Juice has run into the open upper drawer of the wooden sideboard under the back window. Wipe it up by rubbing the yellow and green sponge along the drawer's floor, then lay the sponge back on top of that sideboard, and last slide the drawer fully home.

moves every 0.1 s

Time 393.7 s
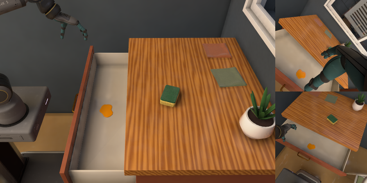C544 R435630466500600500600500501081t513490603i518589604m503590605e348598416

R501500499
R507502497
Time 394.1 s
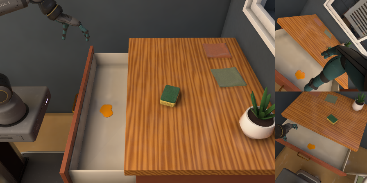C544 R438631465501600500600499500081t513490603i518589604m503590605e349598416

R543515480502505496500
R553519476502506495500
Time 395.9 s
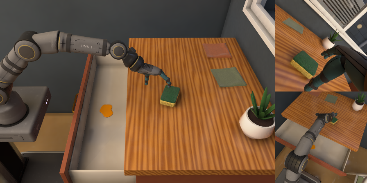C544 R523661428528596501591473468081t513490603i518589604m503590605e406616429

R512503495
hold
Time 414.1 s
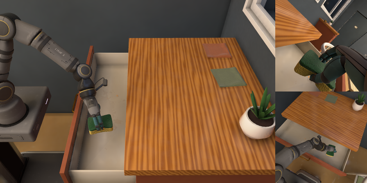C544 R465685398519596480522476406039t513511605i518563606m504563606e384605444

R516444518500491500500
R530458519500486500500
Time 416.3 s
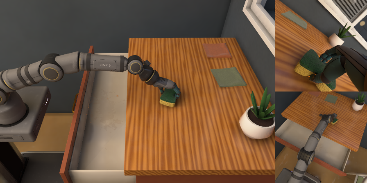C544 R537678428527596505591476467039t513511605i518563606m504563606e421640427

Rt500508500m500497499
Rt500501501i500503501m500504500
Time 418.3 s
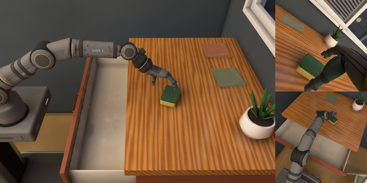C544 R528667433526597503588478458081t513490603i518589604m503590605e415628432

R445504528501518503500
R441506529501520504500
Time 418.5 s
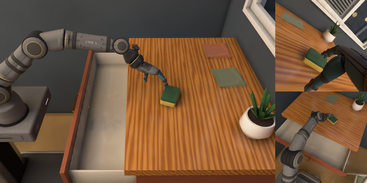C544 R518668438524597501583479449081t513490603i518589604m503590605e408621438

R440507530501520504500
R440508530501520504500
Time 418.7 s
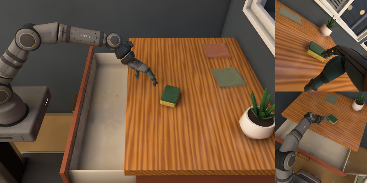C544 R508669443522597499577482439081t513490603i518589604m503590605e401616443

R441508531501520504500
R441508531502520504500
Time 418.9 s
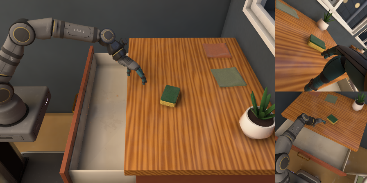C544 R498671449520598498570484430081t513490603i518589604m503590605e395613447

R441508531502520504500
R441508531502520504500
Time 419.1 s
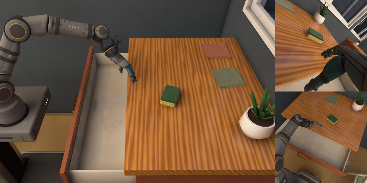C544 R488672454518598497562486423081t513490603i518589604m504590605e390611450

R441508531502520504500
R441508531502520504500
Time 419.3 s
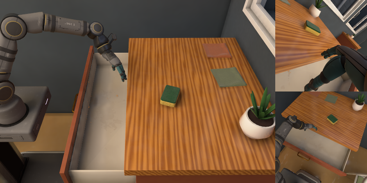C544 R478673459516599496552488416081t513490603i518589604m504590605e386610451

R441508531503519504500
R441508531503519504500
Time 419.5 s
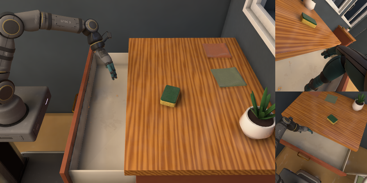C544 R468675464514599496543491410081t513490603i518589604m503590605e382609453

R440508531503519504500
R440508531503520504500
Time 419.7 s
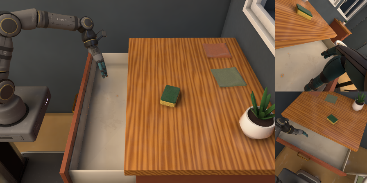C544 R458676470512599497533493406081t513490603i518589604m504590605e379608453

R440509531503520503500
R441509532503520503500
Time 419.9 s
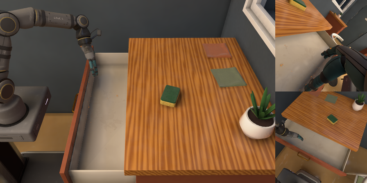C544 R447678475510599497521495402081t513490603i518589604m504590605e376608454

R441508532503519503500
R443510530503519502500
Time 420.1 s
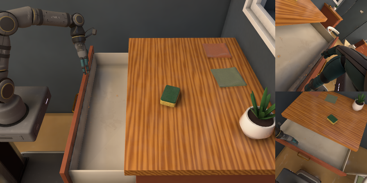C544 R437679480509600498510497401081t513490603i518589604m503590605e374608456

R446514528504518501500
R457525523503515499500
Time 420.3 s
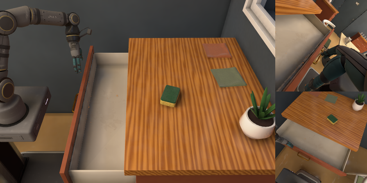C544 R428682485509600499500499400081t513490603i518589604m504590605e372608457

R469535517503511498500
R484547510502506496500
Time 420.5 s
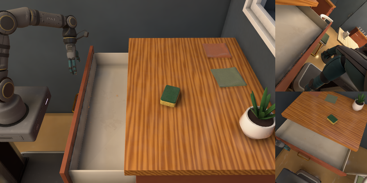C544 R423688488511599500494500400081t513490603i518589604m504590605e371610459

R495552504501503494500
R501546501501501494500
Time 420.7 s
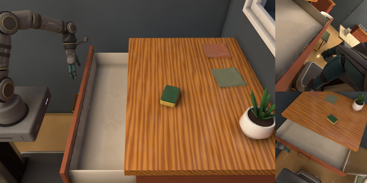C544 R423697489514599500492501400081t513490603i518589604m504590605e371612462

R502534500
R502519499501500498500
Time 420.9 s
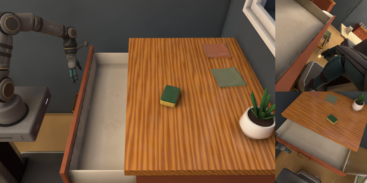C544 R423703489517599500492502400081t513490603i518589604m504590605e371614465

R501509499500500499500
hold
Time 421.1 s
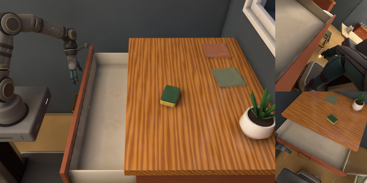C544 R423704489517599500492502400081t513490603i518589604m504590605e371615466

hold
hold
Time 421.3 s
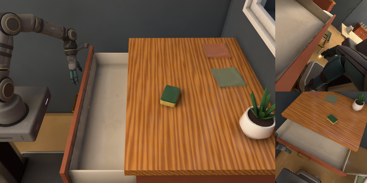C544 R423704489517598500492501400081t513490603i518589604m504590605e371615466

R510499499500500498500
R519498499500499495500
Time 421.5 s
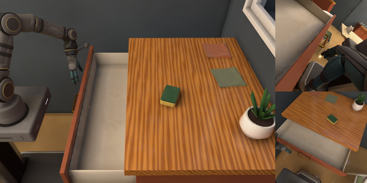C544 R424704489518598500492501400081t513490603i518589604m504590605e371615466

R528499499499498493500
R532500499497496492500
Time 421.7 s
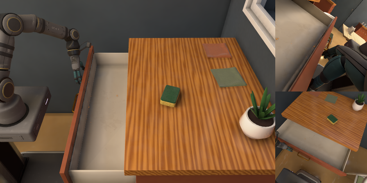C544 R429704489523597500493501400081t512490603i518589604m504590605e372616467

R539502499494491491500
R546503499492487489500t503500500
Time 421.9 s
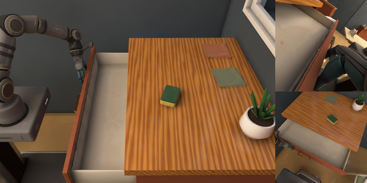C544 R435704489528596497498498400081t509490603i514589604m503590605e373618469

R553505499490484488500t505500500
R555506498489482487500i503500500
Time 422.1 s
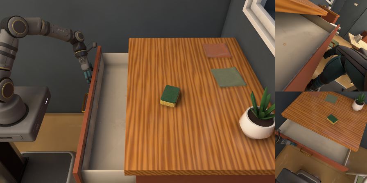C544 R444705489534594494506492401081t513490603i513589604m503590605e374622471

R555506498490481486500t501499500i504500500
R555505498490480486500i505500500
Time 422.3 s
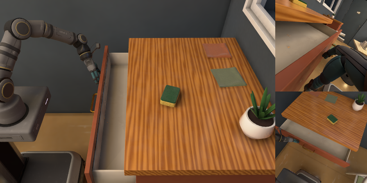C544 R451706488540591493513486402081t513490603i513588604m503590605e376626474

R554505498491480486500i507501500
R553505498492480486500
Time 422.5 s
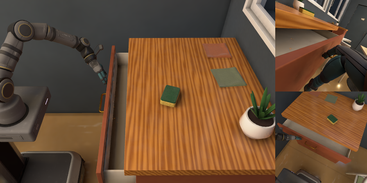C544 R462707488550586492524478406081t513489603i513587604m503590605e377630476

R551505498493480486500i508502500
R549505498494480486500i508503499
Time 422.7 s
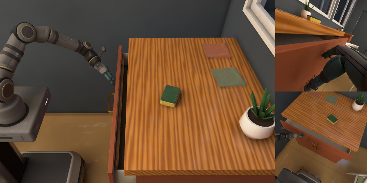C544 R468708487556583494530473409081t513489603i514587605m503590605e378634478

R543504499495483488500i508503499
R536503499496487491500i509502499
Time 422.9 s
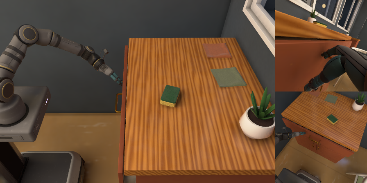C544 R478709487563577498538467414081t513489603i516588605m503590605e378638479

R530502500498492494500i509502499e511515502
R526501500499495496500e513511499
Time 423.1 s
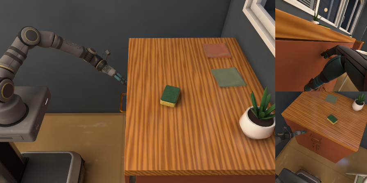C544 R482709487566575499540464416081t513489603i518587605m503590605e380640480

R523500500500497497500i507503499
R520500500500498498500i506504498
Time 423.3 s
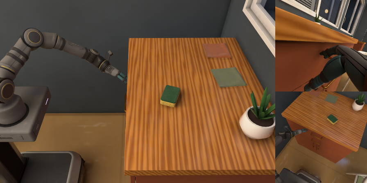C544 R486709488567574500540463416081t513489603i522587605m503590605e382642480

R513500500i499504498
hold
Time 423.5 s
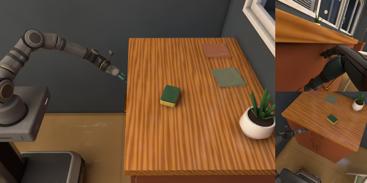C544 R487708488568573500540463416081t513489603i518586605m503590605e383643480

R509502498500499500500
Ri504506498
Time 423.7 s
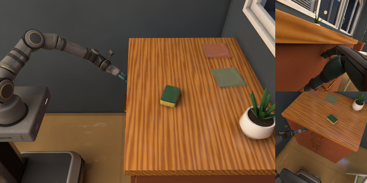C544 R487708488569572499539462416081t513489603i517586605m503590605e384644480

R507503497
R506502497i505507497
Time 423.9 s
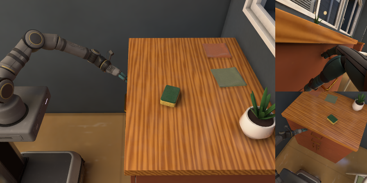C544 R487708488569572499538462416081t513489603i516587605m503590605e384644480

R499500497i506507497
R490498498i507507497
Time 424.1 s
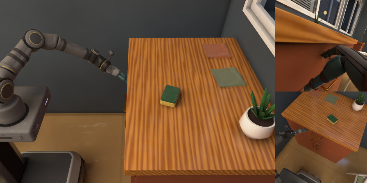C544 R487709488569572499539462416081t513489603i517587605m503590605e384644480

R477494498
R465491499i504507497
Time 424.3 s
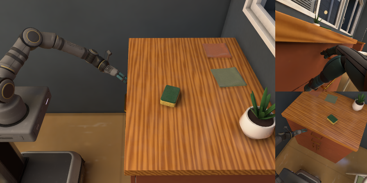C544 R483708487569573500540462416081t513489603i522590604m503590605e381642480

R459489499i498501499
R460490499i496499500
